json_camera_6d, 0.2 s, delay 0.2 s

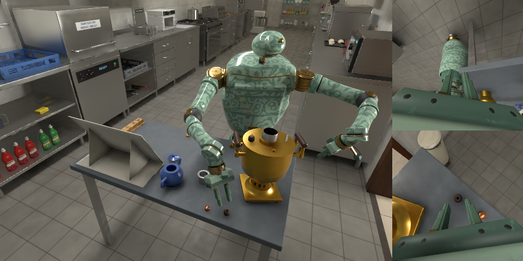R 114 283 933, 23 97 12, -87 26 -42, 35. L 626 121 1148, -24 50 83, -88 25 -41, 21. Base. Camera 788, 0 -85 -52
{"right": {"position": [0.114, 0.283, 0.933], "rotation": [0.438, 0.007, -0.899, -0.870, 0.255, -0.421], "gripper": 0.035}, "left": {"position": [0.626, 0.121, 1.148], "rotation": [0.415, 0.827, -0.380, -0.878, 0.254, -0.406], "gripper": 0.021}, "base": [0.000, 0.000, 0.000]}

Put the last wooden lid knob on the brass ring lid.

{"right": {"position": [0.121, 0.312, 0.935], "rotation": [0.431, 0.010, -0.902, -0.875, 0.252, -0.415], "gripper": 0.044}, "left": {"position": [0.627, 0.121, 1.148], "rotation": [0.415, 0.827, -0.379, -0.878, 0.254, -0.406], "gripper": 0.021}, "base": [0.000, 0.000, 0.000]}
